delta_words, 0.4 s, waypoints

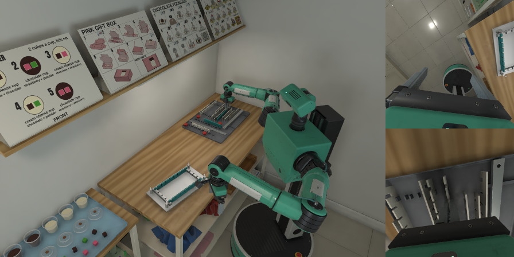R 315 1297 2080, 1 100 1, 82 0 -57, 3. L 124 1009 845, 0 100 0, -25 0 97, 110. Base. Camera 1329, 1 59 81, 100 -2 0

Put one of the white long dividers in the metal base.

R left 5 up 47 near 11 close 3 L right 0 tipaway 0 B500500500
